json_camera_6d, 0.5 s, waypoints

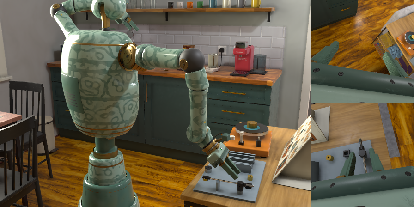R 307 267 1338, 67 74 -8, -39 26 -88, 34. L -134 -452 2100, 63 62 47, 41 25 -88, 110. Base. Camera 724, -1 -96 -28
{"right": {"position": [0.307, 0.267, 1.338], "rotation": [0.630, -0.627, -0.458, -0.389, 0.256, -0.885], "gripper": 0.034}, "left": {"position": [-0.134, -0.452, 2.100], "rotation": [0.660, -0.745, 0.099, 0.413, 0.250, -0.876], "gripper": 0.110}, "base": [0.000, 0.000, 0.000]}

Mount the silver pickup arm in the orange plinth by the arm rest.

{"right": {"position": [0.329, 0.308, 1.342], "rotation": [0.625, -0.628, -0.464, -0.389, 0.264, -0.882], "gripper": 0.034}, "left": {"position": [-0.134, -0.452, 2.100], "rotation": [0.660, -0.745, 0.099, 0.413, 0.250, -0.876], "gripper": 0.110}, "base": [0.000, 0.000, 0.000]}
